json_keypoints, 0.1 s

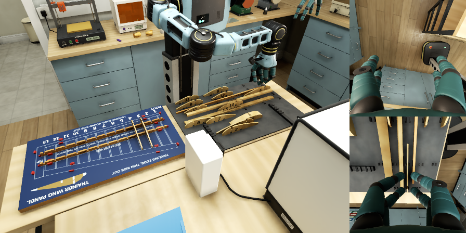R 420 76 935, 0 -1 -100, -98 18 0, 11, tips 19 -14 131, 19 14 131, -19 14 131, -19 -14 131. L 303 507 1110, 0 0 -100, 0 -100 0, 112, tips 19 66 131, 19 -66 131, -19 -66 131, -19 66 131. Base. Camera 931 -714 1482, -64 40 -66, 55 83 -3
{"right": {"points": [420.1, 77.4, 1055.2, 435.5, 73.3, 935.3, 404.9, 78.9, 935.2], "thumb": [18.6, -13.5, 130.8], "index": [18.6, 13.7, 131.0], "middle": [-18.6, 13.8, 131.2], "ring": [-18.6, -13.6, 130.9]}, "left": {"points": [303.4, 506.8, 1230.4, 303.1, 440.9, 1110.4, 303.1, 572.6, 1110.3], "thumb": [18.6, 66.1, 131.0], "index": [18.6, -66.2, 131.0], "middle": [-18.6, -66.2, 131.0], "ring": [-18.6, 66.2, 131.0]}, "base": [0.0, 0.0, 0.000]}

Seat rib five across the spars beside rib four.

{"right": {"points": [424.2, 95.0, 1044.6, 439.8, 91.5, 924.7, 409.4, 97.5, 924.6], "thumb": [18.6, -12.8, 130.8], "index": [18.6, 13.4, 130.9], "middle": [-18.6, 13.9, 131.2], "ring": [-18.6, -13.1, 130.8]}, "left": {"points": [303.6, 506.7, 1230.3, 303.3, 440.8, 1110.3, 303.3, 572.5, 1110.2]}, "base": [-0.2, -0.2, 0.000]}
